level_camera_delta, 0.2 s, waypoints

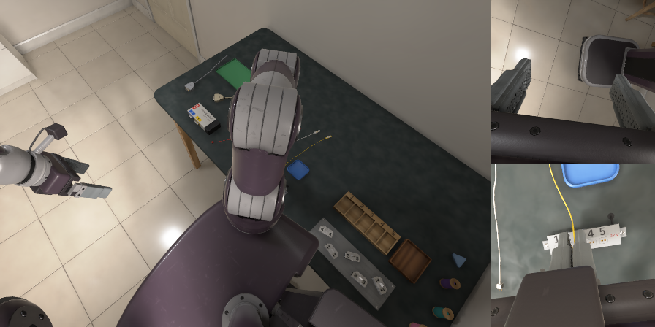R 108 817 358, 28 93 25, 66 0 -75, 7. L -381 554 230, 28 93 22, 76 -7 -65, 94. Camera 866, 0 90 45, 100 0 0

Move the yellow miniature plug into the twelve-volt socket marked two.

R493505507500500501493 L500500500500500500500
